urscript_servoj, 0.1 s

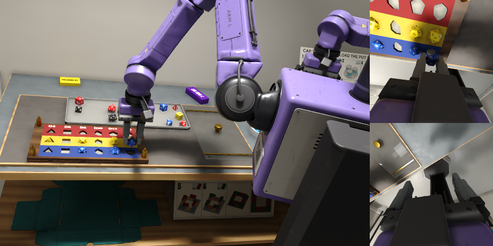R joints 120 19 86 108 86 105 -126, 357 19 1114, 0 0 -100, 0 -100 0, 94. L joints 151 11 -59 137 56 -30 -74, 204 493 923, 1 0 -100, 36 -93 0, 27. Torso joints 769. Base. Camera -661 319 1519, 86 3 -50, 15 -97 19
servoj([2.1014, 0.3372, 1.4948, 1.8921, 1.5016, 1.8337, -2.1984]) # right
rq_move(0) # right
servoj([2.6438, 0.1953, -1.0330, 2.3951, 0.9712, -0.5307, -1.2857]) # left
rq_move(183) # left
set_torso([0.769])
set_base([0.000, 0.000, 0.0000])

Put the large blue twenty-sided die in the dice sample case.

servoj([2.1014, 0.3401, 1.4949, 1.8948, 1.5013, 1.8331, -2.1983]) # right
servoj([2.6475, 0.2304, -1.0166, 2.4025, 0.9728, -0.4753, -1.3302]) # left
rq_move(196) # left
set_base([0.000, 0.000, -0.0003])
